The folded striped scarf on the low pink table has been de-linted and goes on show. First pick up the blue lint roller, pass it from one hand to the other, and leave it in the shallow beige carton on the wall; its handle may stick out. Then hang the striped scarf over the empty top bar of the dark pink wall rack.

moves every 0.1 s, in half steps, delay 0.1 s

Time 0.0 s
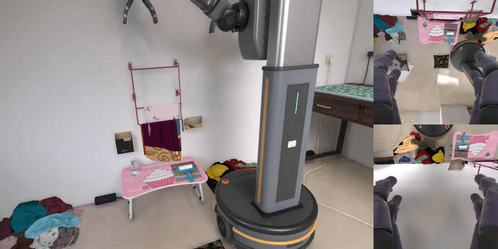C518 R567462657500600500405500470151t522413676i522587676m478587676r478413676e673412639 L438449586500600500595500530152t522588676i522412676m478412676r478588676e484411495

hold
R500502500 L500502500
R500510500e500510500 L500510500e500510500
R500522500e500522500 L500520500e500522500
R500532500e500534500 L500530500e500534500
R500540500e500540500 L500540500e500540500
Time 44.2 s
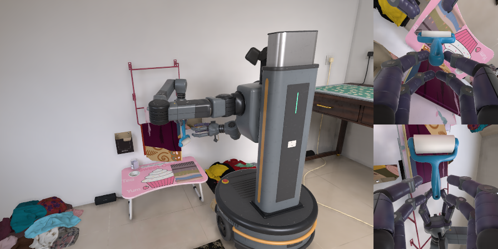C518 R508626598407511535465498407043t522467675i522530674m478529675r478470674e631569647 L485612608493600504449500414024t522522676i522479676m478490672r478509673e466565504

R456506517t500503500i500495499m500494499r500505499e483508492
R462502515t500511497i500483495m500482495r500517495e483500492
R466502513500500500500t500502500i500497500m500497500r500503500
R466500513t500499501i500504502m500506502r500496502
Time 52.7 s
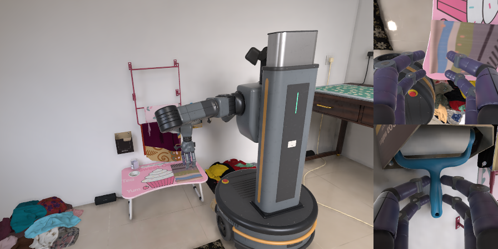C518 R509609658424520562436496423018t522481674i522518674m478521675r478479675e652554651 L496678571500600500471500596042t522530676i522470676m478470676r478530676e479566477

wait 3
Rt500509496i500487495m500484494r500517493
Rt500501500i500499500m500499500r500501500
Rt500499500i500501500m500501500r500499500
Rt500498500i500503500m500503500r500498500
Rt500497500i500503500m500503500r500497500
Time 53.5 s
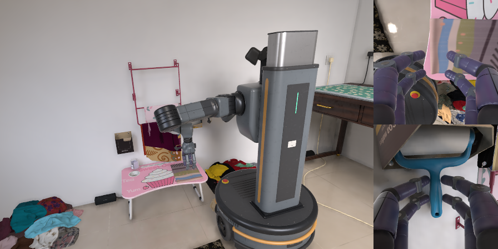C518 R509609658424520562436496423021t522480675i522520675m478523675r478477676e652554652 L497679571500600500474500597042t522530676i522470676m478470676r478530676e479566478

Rt500494500i500507500m500506500r500495500
Rt500493501i500507501r500495500
Ri500506501
hold
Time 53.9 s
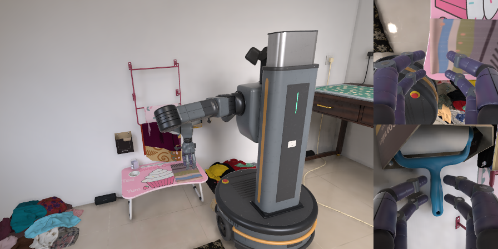C518 R509609658424520562436496423033t522474675i522526675m478528676r478472676e652554652 L497679571500600500474500597042t522530676i522470676m478470676r478530676e479566478

hold
Rt500499500i500501500
Ri500501500
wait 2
R512496492 L500518500
R522492483 L500538500
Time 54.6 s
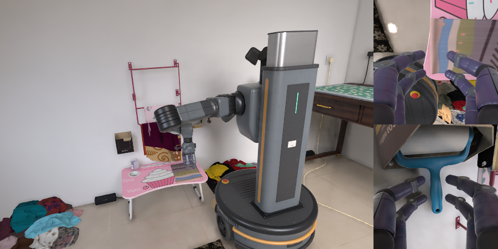C518 R509609658424520562436496423039t522471676i522529676m478530676r478471676e652554652 L497679571500600500474500597042t522530676i522470676m478470676r478530676e479566478

R531488475 L501556497500498500500
R538486467e521486498 L501568497
R544484466 L502570499
R544484466 L502562499
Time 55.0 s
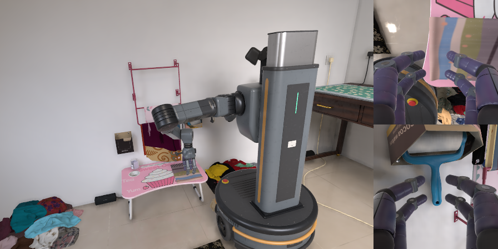C518 R517607652424520562436496423039t522471676i522529676m478530676r478471676e658552652 L497693571500600500474500596042t522530676i522470676m478470676r478530676e472568488

R536490474 L502548499
R523494485 L500536500
R512498492 L498524501
L500514500
